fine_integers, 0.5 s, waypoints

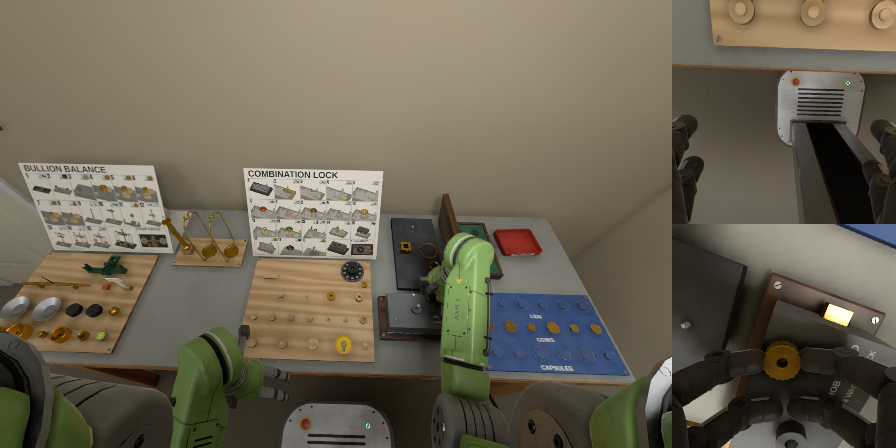R 410 -264 71, 0 0 -100, -94 -34 0, 20, tips 19 -19 130, 18 17 131, -18 10 127, -18 -9 127. L 188 187 121, 0 0 -100, 0 -100 0, 126, tips 18 74 147, 18 -74 147, -18 -74 147, -18 74 147. Base. Camera 105 1 813, 61 2 -79, 2 -100 0
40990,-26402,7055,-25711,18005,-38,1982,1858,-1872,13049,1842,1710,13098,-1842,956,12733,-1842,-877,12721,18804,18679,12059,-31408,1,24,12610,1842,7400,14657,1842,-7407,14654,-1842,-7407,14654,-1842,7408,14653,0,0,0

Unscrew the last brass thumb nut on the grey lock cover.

40613,-26558,7268,-27770,14617,-21,2448,1859,-2141,13045,1842,1970,13128,-1842,1170,12746,-1842,-1140,12733,18814,18691,12060,-31420,1,31,12610,1842,7400,14657,1842,-7408,14653,-1842,-7408,14653,-1842,7408,14653,-18,-7,0
